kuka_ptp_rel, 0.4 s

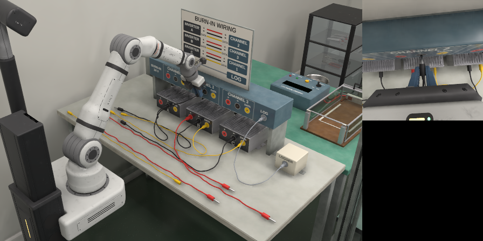R joints -3 34 88 -2 33 5, 742 29 198, 43 0 -90, -1 -100 -1, 14. Torso joints 478. Camera -623 -1156 1173, 61 59 -53, 69 -73 -1

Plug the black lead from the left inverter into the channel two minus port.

PTP_REL {A1 0.07, A2 2.31, A3 -3.93, A4 -0.14, A5 1.30, A6 0.40}
GRIP(0.0)
